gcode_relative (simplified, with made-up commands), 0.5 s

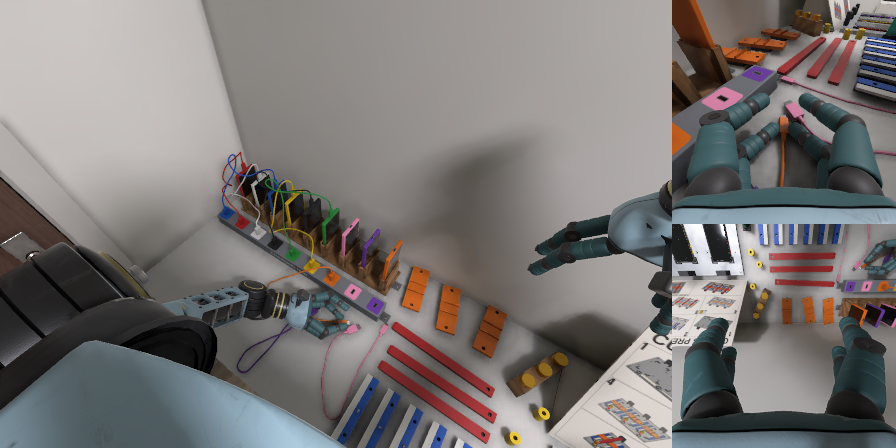R 453 -110 427, 0 0 -100, 0 100 0, 112, tips 19 -66 131, 19 66 131, -19 66 131, -19 -66 131. L 375 213 27, 47 -83 -31, -87 -49 0, 29, tips 19 23 131, 19 -23 131, -19 -13 130, -19 12 130. Base. Camera 116 44 773, 52 36 -78, 57 -82 0

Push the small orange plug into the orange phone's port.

T2 G91 G1 X-2.7 Y2.8 Z27.7 A1.5 B0.8 C-0.8 S29.2
